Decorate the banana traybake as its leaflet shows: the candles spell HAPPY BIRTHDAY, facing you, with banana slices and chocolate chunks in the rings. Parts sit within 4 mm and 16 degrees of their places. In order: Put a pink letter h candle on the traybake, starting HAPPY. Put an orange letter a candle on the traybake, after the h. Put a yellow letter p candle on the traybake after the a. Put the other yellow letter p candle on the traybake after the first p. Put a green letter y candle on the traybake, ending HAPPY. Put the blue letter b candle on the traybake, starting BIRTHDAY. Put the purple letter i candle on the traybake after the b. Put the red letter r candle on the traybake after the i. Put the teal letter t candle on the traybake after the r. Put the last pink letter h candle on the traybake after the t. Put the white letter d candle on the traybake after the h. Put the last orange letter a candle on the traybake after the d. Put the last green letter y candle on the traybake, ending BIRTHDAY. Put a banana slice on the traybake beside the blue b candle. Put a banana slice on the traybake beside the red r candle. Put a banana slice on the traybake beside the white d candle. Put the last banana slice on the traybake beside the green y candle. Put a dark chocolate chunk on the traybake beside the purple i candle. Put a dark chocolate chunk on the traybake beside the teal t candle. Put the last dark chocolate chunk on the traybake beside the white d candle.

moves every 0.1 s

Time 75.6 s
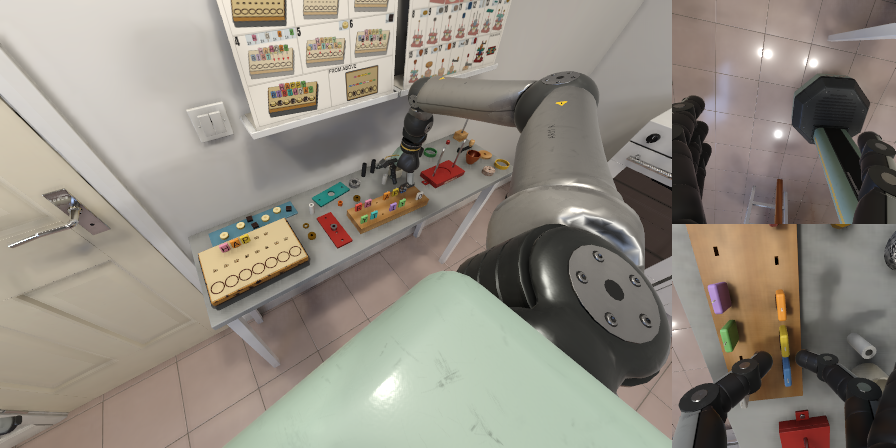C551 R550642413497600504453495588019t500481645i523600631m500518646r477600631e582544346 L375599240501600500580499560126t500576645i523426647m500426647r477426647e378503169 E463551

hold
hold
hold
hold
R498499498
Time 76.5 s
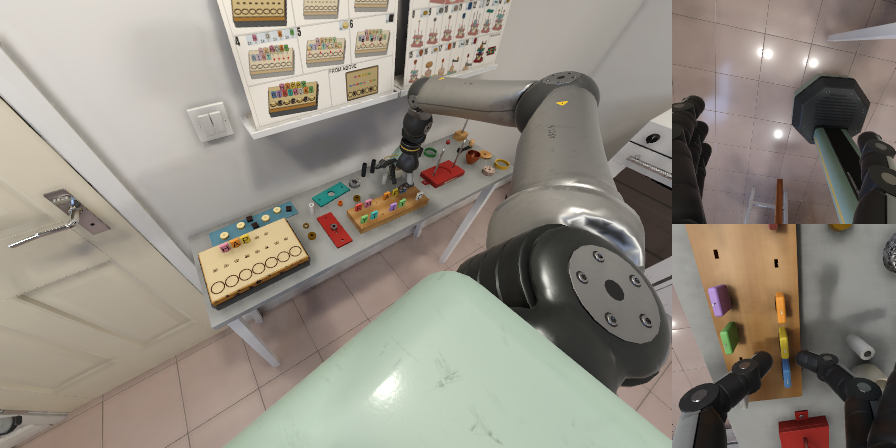C551 R549641412497600505453495588019t500481645i523600631m500518646r477600631e582544346 L375599240501600500580499560126t500576645i523426647m500426647r477426647e378503169 E463551

R499520500t500502500i500502498m500499501r500502498
R500521499t500506500m500496501
R500516499500500500500m500495500e495510503
R500509499t500506500m500494500e497509502
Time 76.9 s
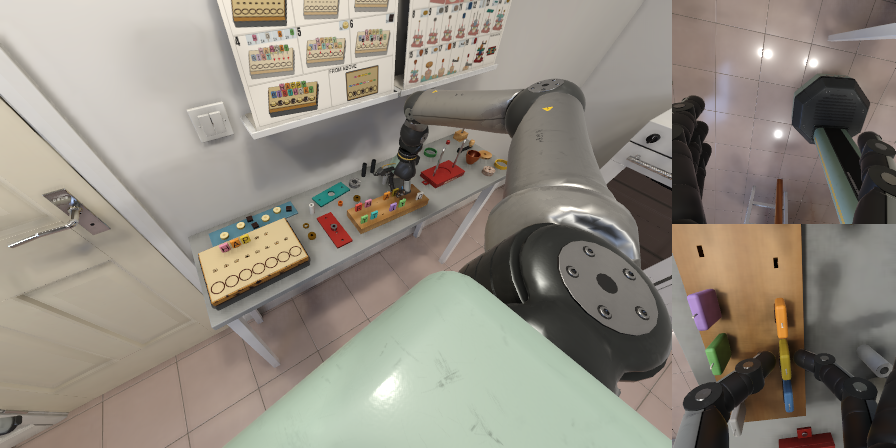C551 R549650413498600504453495588012t500485645i523600632m500515647r477600632e580547348 L375599240501600500580499560126t500576645i523426647m500426647r477426647e378503169 E463551

Rt500506500m500494500
Rt500506500m500494500
Rt500503500m500497500
R500497499t500510495i500501499m500483492r500501499
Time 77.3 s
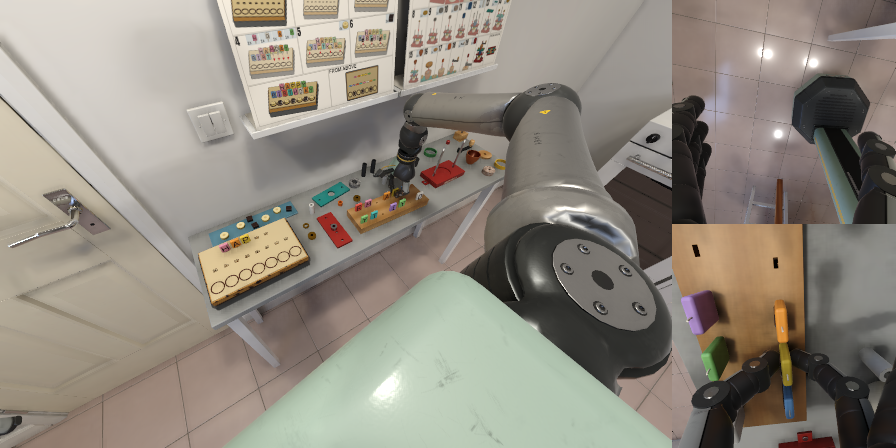C551 R549651413498600504453495588005t500489646i523600632m500512648r477600632e580548348 L375599240501600500580499560126t500576645i523426647m500426647r477426647e378503169 E463551

R501491499t500519489i500499501m500469481r500499501
R500483499t500526483i500496504m500460471r500496504
R500476498t500525484i500494505m500461472r500494505
R496471496t500525485i500493505r500493505
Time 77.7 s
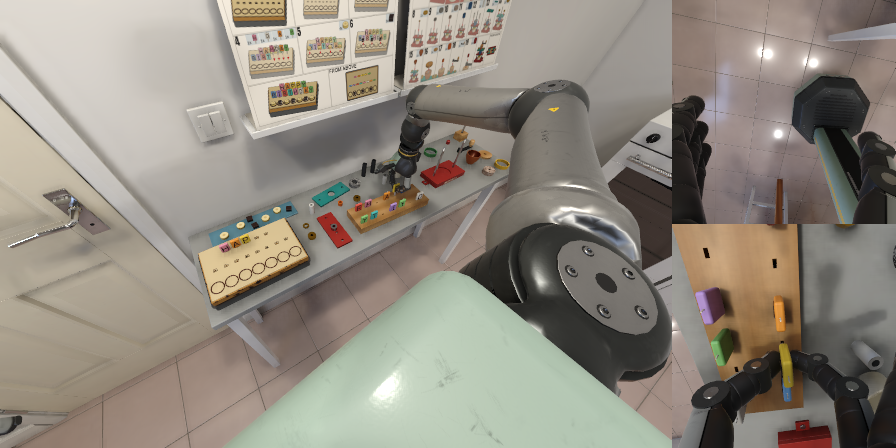C551 R549644413497600505453495588001t500491644i523596635m500510647r477596635e581546347 L375599240501600500580499560126t500576645i523426647m500426647r477426647e378503169 E463551

R480467489i500493505r500493505
R462466482
R449473477i500495503r500495503
R442483473499499500500e481490509
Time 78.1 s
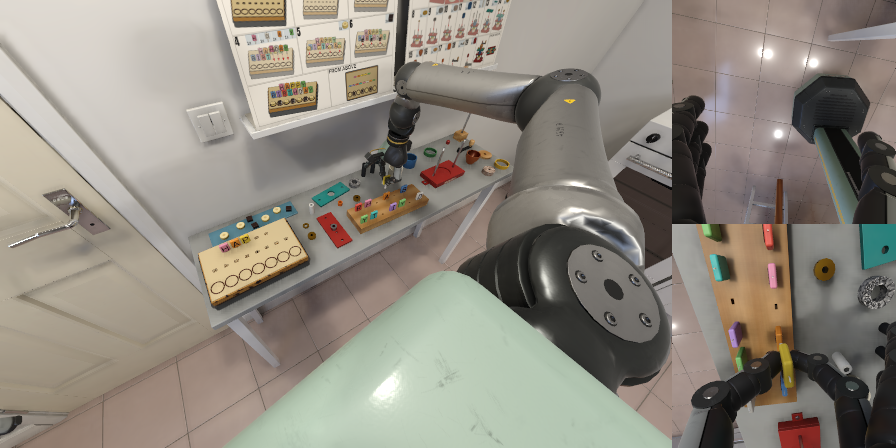C551 R534631406497600505453494588001t500491644i523589640m500510647r477589640e581543347 L375599240501600500580499560126t500576645i523426647m500426647r477426647e378503169 E463551

R440491472e475489511
R439494472i500497502m500460472r500497502e469486512
R439497472e466488512
R439498471500499500500e462492512
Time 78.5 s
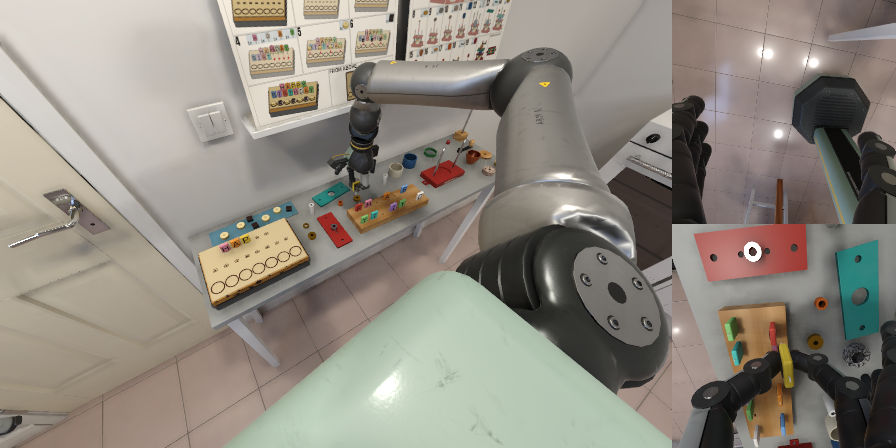C551 R508629394498600504452495588001t500491644i523585642m500510647r477585642e569537352 L375599240501600500580499560126t500576645i523426647m500426647r477426647e379503169 E463551

R439499471e459495511
R440499471500499501500i500500499r500500499e456495509
R440499472
R441499472500499500500i500499500r500499500
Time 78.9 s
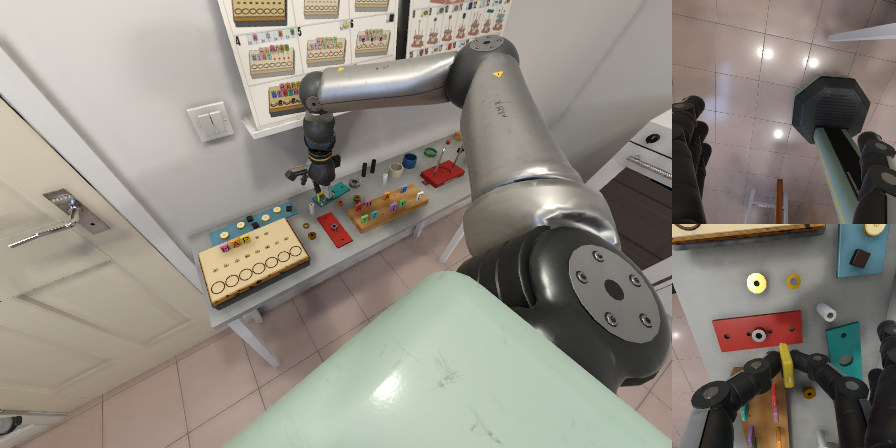C551 R482629382498600505451495587001t500491644i523583643m500510647r477583643e550535356 L375599240501600500580499560126t500576645i523426647m500426647r477426647e379503169 E463551

R440499472t500524486i500496502r500496502
R440499472500499501500e445499498
R441500472e445500494
R442502473i500497501r500497501e443502490
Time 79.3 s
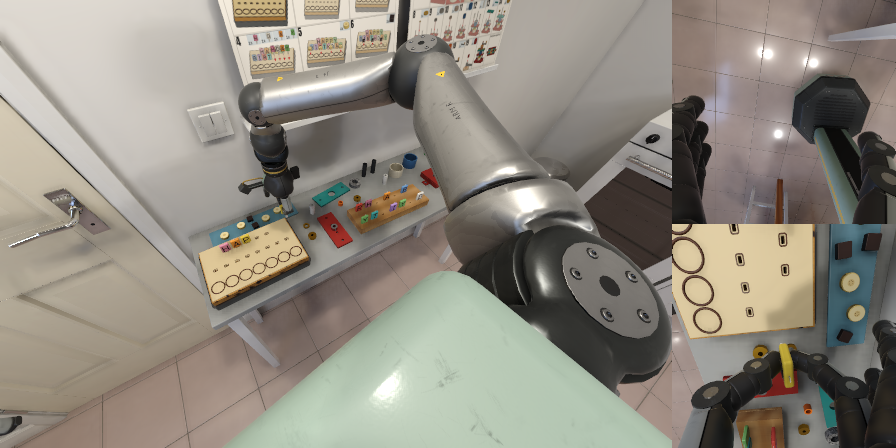C551 R455629370498600505450495586001t500491644i523580644m500510647r477580644e526535355 L375599239501600500580499560126t500576645i523426647m500426647r477426647e379503169 E463551

R445509474
R454516478500499501500
R473520487
R492519496
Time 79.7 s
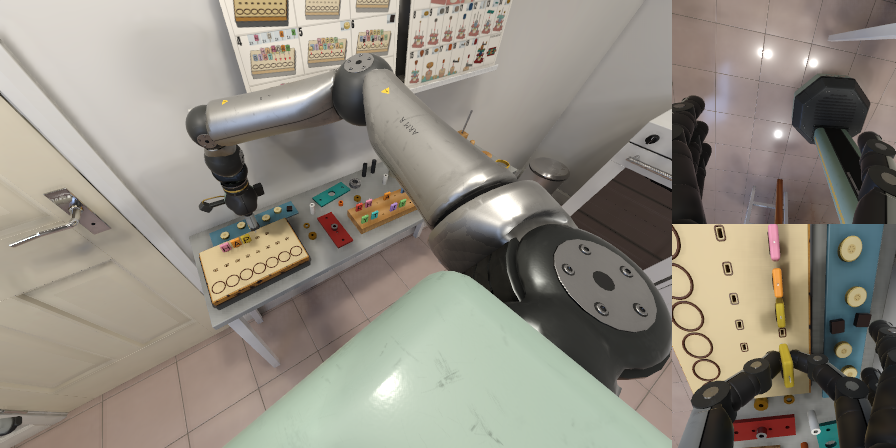C551 R435636361498600504449495586001t500491644i523578645m500510647r477578645e507540351 L375599240501600500580499560126t500576645i523426647m500426647r477426647e380503169 E463551

R502512500
hold
hold
hold
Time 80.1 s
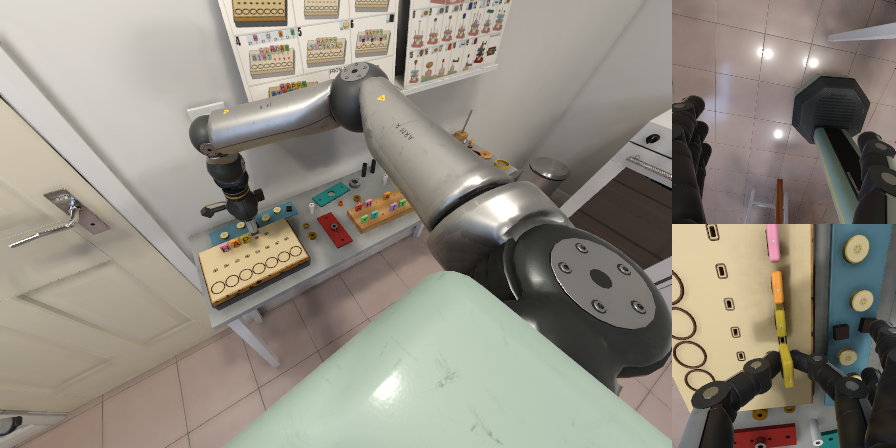C551 R435639361497600504449495586001t500491644i523578645m500510647r477578645e506542351 L375599239501600500580499560126t500576645i523426647m500426647r477426647e379503169 E463551

hold
hold
R503499500
R504499501
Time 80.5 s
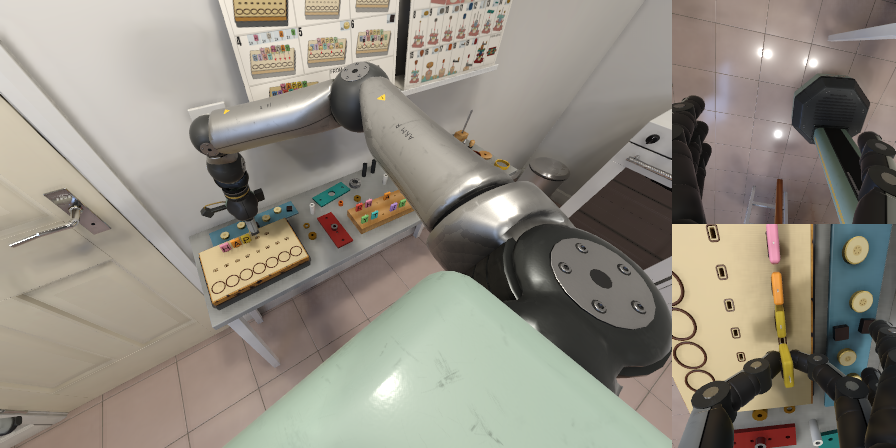C551 R435639361497600504449495586001t500491644i523578645m500510647r477578645e507542351 L375599239501600500580499560126t500576645i523426647m500426647r477426647e379503169 E463551

hold
hold
hold
R501503498502500501500
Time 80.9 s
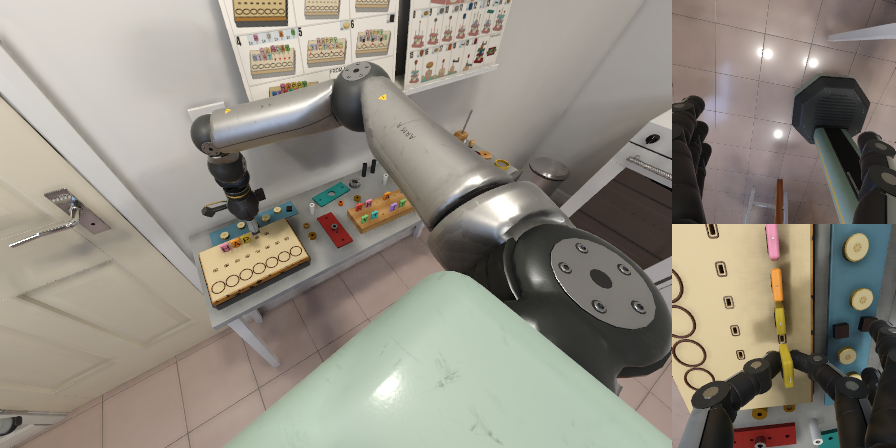C551 R436639362497600505449494586001t500491644i523578645m500510647r477578645e507542351 L375599239501600500580499560126t500576645i523426647m500426647r477426647e379503169 E463551

R501506498503500502500
R501505500
R500502503501500501500
R500501502
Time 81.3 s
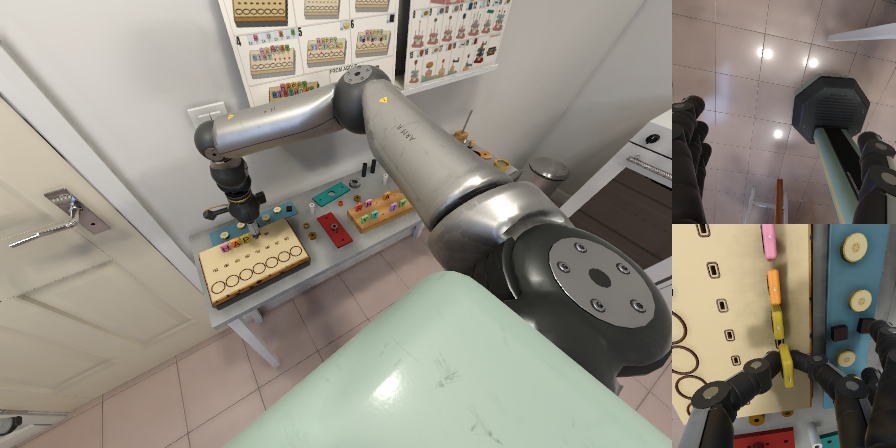C551 R435641362495600508449491586001t500491644i523578645m500510647r477578645e507543351 L375599239501600500580499560126t500576645i523426647m500426647r477426647e379503169 E463551

R502501498
R503500495
R504501496
R501501501
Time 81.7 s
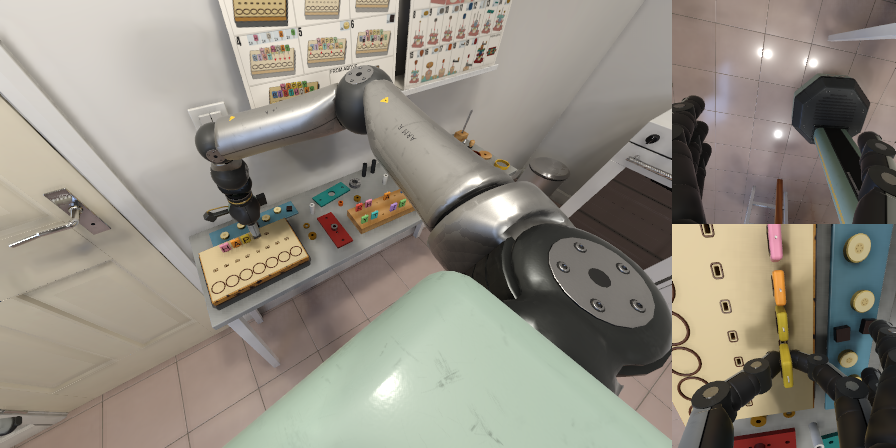C551 R436642361495600508449491586001t500491644i523578645m500510647r477578645e508543352 L375599239501600500580499560126t500576645i523426647m500426647r477426647e379503169 E463551

R499501504
R500501502
R502501499
hold
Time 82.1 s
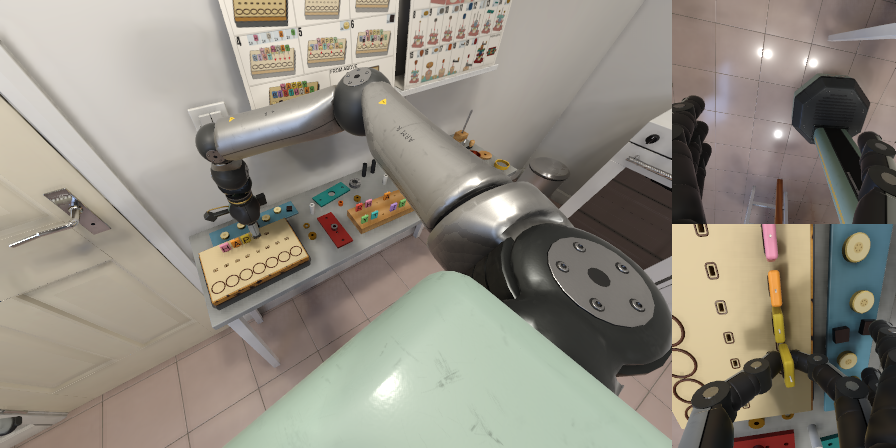C551 R435642362495600508449491586001t500491644i523578645m500510647r477578645e508544352 L375599239501600500580499560126t500576645i523426647m500426647r477426647e379503169 E463551

R502500499
hold
Rt500524487m500460471
hold
R502503499
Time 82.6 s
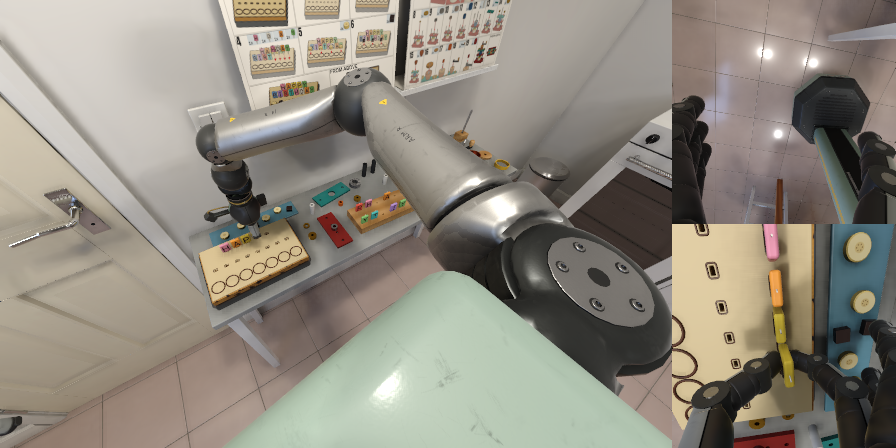C551 R435643362495600508449491586001t500491644i523578645m500510647r477578645e508544352 L375599239501600500580499560126t500576645i523426647m500426647r477426647e379503169 E463551

R502507498t500518491m500468480
R502508498t500506497m500488495
R501506499t500500499m500500501
R501504499t500499500m500501500
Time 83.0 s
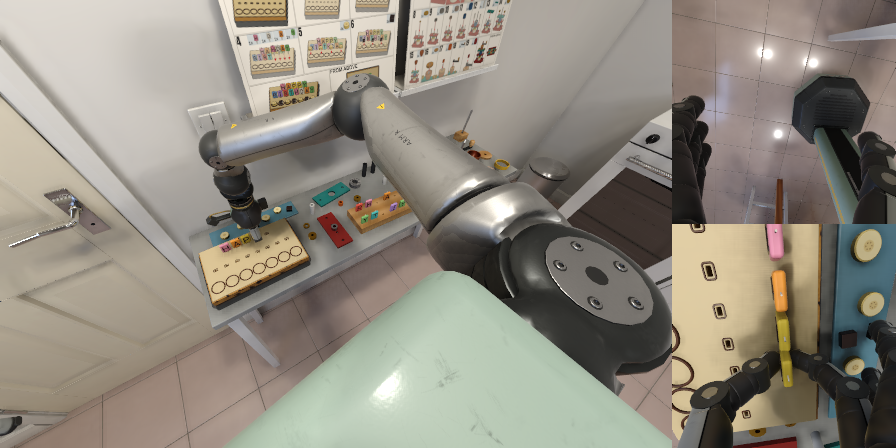C551 R435646361495600508449491586004t500489644i523578645m500511648r477578645e507546351 L375599239501600500580499560126t500576645i523426647m500426647r477426647e379503169 E463551

R502502499
R502501499t500500499m500500499
Rt500498499m500502499
Rt500492500i500508496m500506499r500508496
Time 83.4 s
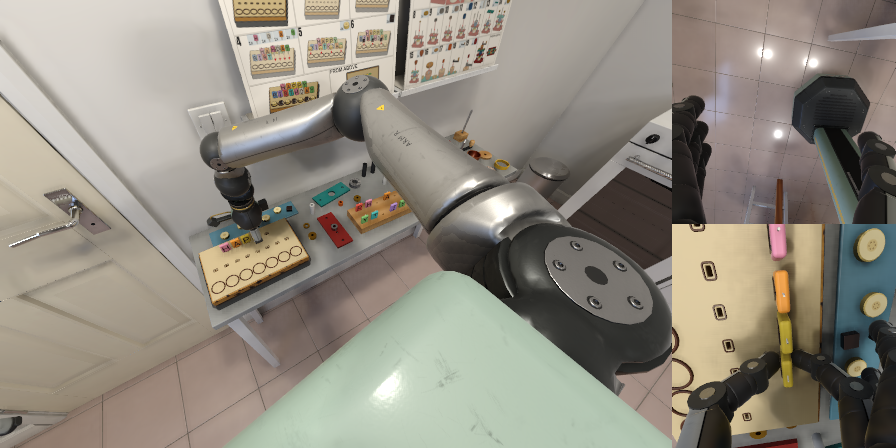C551 R436647361495600508449491586008t500488644i523578645m500513647r477578645e507546352 L375599239501600500580499560126t500576645i523426647m500426647r477426647e379503169 E463551

R501499500t500491500i500516491m500506499r500516491
Rt500494501i500517490m500504500r500517490e496496498
Ri500515490r500515490
Rt500498501i500510492r500510492
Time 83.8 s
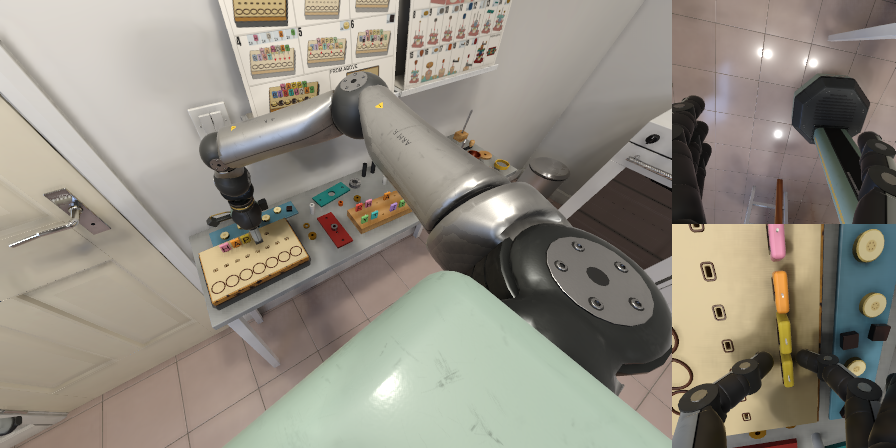C551 R435646361495600508449491586019t500482644i523597634m500518646r477597634e507545351 L375599239501600500580499560126t500576645i523426647m500426647r477426647e379503169 E463551

R501499500t500498501i500507495r500507495
R501494501m500499500
R501483500i500502498r500502498
R511475503i500501499r500501499
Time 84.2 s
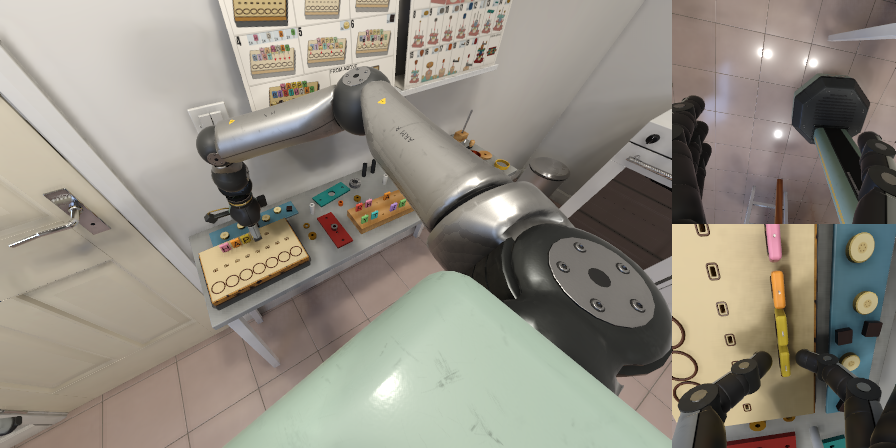C551 R436642361495600508449491586019t500480645i523602630m500517646r477602630e507543351 L375599239501600500580499560126t500576645i523426647m500426647r477426647e379503169 E463551

R534478510t500501500
R555485517500501499500
R565493521e557493512
R567498521499500500500e559496508
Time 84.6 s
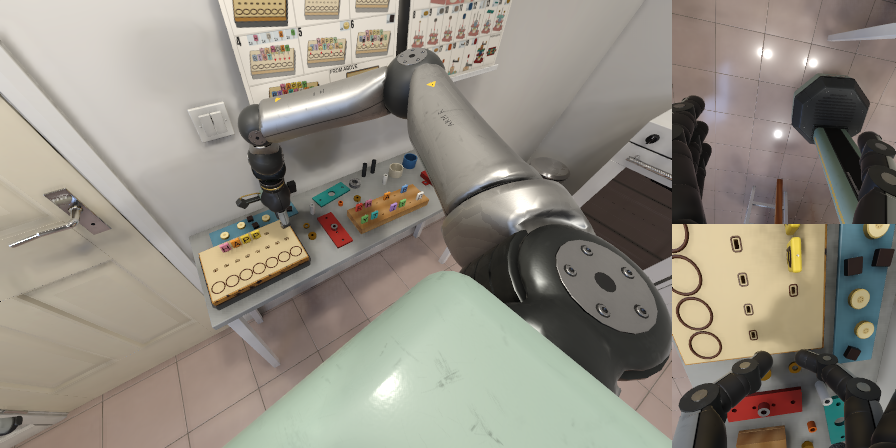C551 R459637369496600508450491586018t500481645i523603629m500517646r477603629e527539356 L375599240501600500580499560126t500576645i523426647m500426647r477426647e379503169 E463551

R566500521e560500504
R565500520499501499500e556500499
R566500520e554501495
R566499521499501499500e555502491
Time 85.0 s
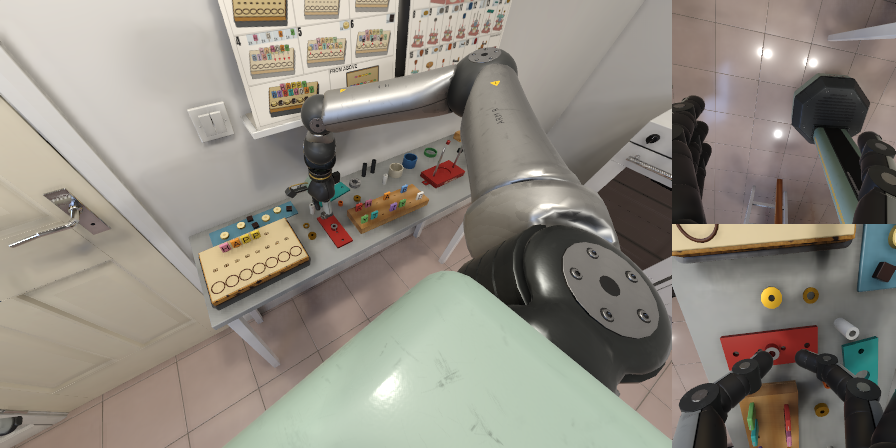C551 R488637378496600507450492586018t500481645i523603629m500517646r477603629e554539356 L375599239501600500580499560126t500576645i523426647m500426647r477426647e379503169 E463551

R565499521e551503488
R565500520499501499500e547506486
R566499520499501499500e543507484
R567499521499501499500e540506482
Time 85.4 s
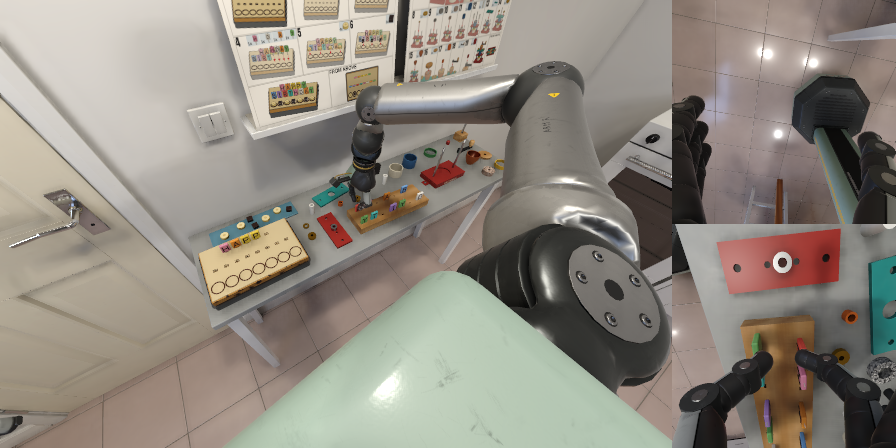C551 R516637387497600505451494587018t500481645i523603629m500517646r477603629e576541349 L375599240501600500580499560126t500576645i523426647m500426647r477426647e378503169 E463551

R565500520e534506482
R564500520500501499500
R565502520
R558506518500501499500
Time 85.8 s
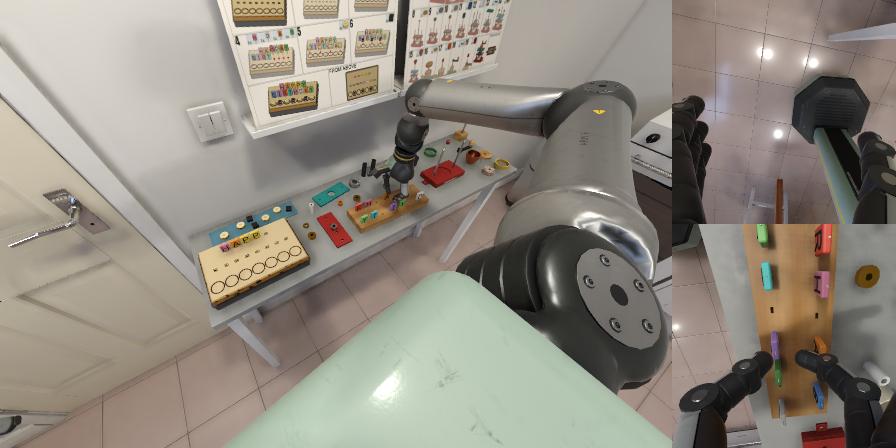C551 R544637396497600504452495588018t500481645i523603629m500517646r477603629e591545341 L375599240501600500580499560126t500576645i523426647m500426647r477426647e378503169 E463551

R541511512
R524512507
R510507502
hold
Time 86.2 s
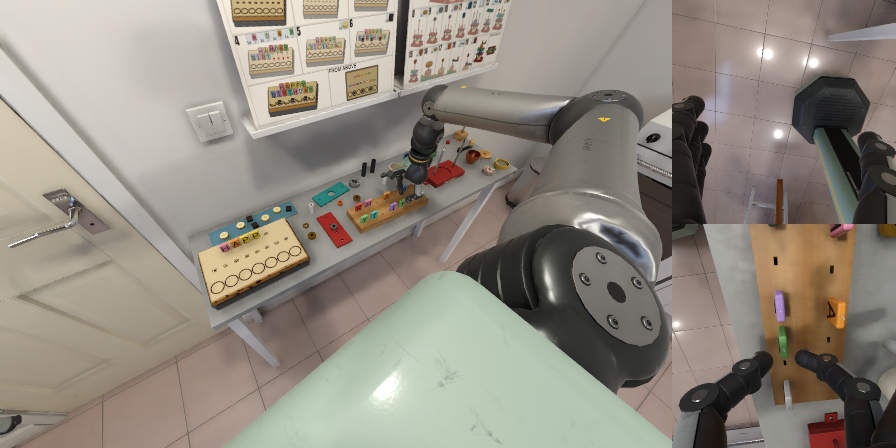C551 R554642399497600504453495588018t500481645i523603629m500517646r477603629e594547338 L375599240501600500580499560126t500576645i523426647m500426647r477426647e378503169 E463551

hold
hold
hold
hold
R498498498
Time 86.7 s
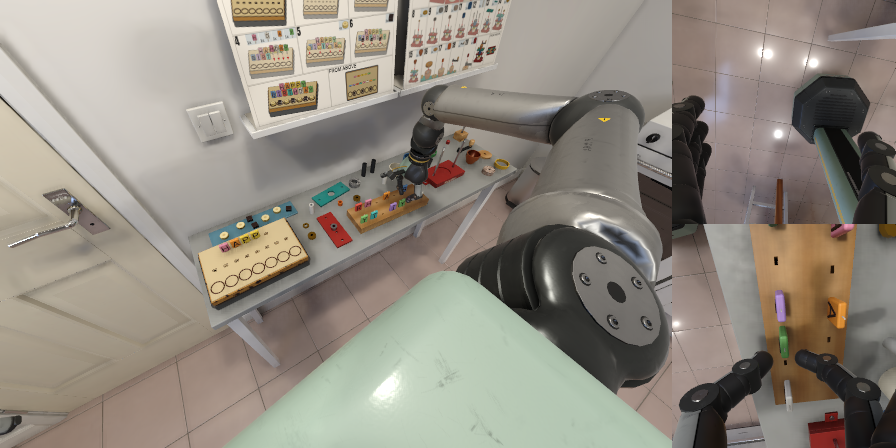C551 R554642399498600504453495588018t500481645i523603629m500517646r477603629e594547338 L375599240501600500580499560126t500576645i523426647m500426647r477426647e378503169 E463551

hold
hold
hold
R500510499
